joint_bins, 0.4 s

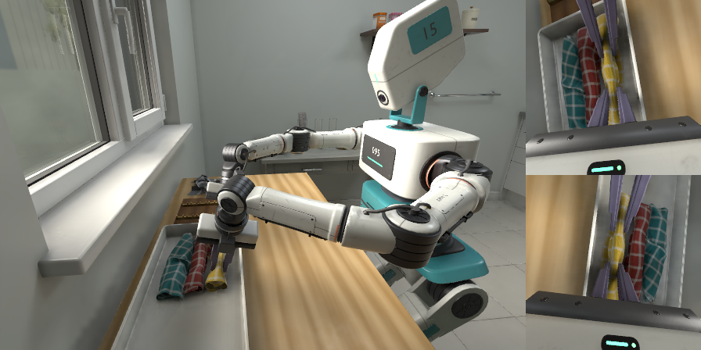R joints 92 -6 -88 41 -83 69 -48, 629 109 30, 20 37 -91, 97 2 22, 17. L joints 88 40 -81 68 -81 75 -65, 628 210 30, 21 -37 -90, -97 -1 -23, 17. Torso joints 212. Base. Camera 561 803 485, -7 -94 -34, -100 8 -1

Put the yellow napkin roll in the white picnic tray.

128 127 129 125 129 128 126 67 129 127 128 126 128 129 127 68 128 128 128 128
